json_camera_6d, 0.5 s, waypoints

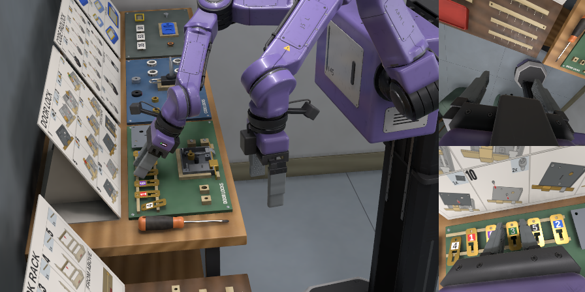R -194 53 1801, -53 76 38, -12 -51 85, 34. L 86 70 1341, 1 86 51, -27 -49 83, 94. Base. Camera 993, -1 -86 -51
{"right": {"position": [-0.194, 0.053, 1.801], "rotation": [-0.840, -0.406, -0.361, -0.120, -0.510, 0.852], "gripper": 0.034}, "left": {"position": [0.086, 0.070, 1.341], "rotation": [-0.963, 0.149, -0.223, -0.268, -0.491, 0.829], "gripper": 0.094}, "base": [0.000, 0.000, 0.000]}

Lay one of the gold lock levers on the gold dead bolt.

{"right": {"position": [-0.190, 0.034, 1.791], "rotation": [-0.842, -0.404, -0.357, -0.120, -0.505, 0.855], "gripper": 0.000}, "left": {"position": [0.086, 0.070, 1.341], "rotation": [-0.963, 0.150, -0.223, -0.268, -0.491, 0.829], "gripper": 0.094}, "base": [0.000, 0.000, 0.000]}
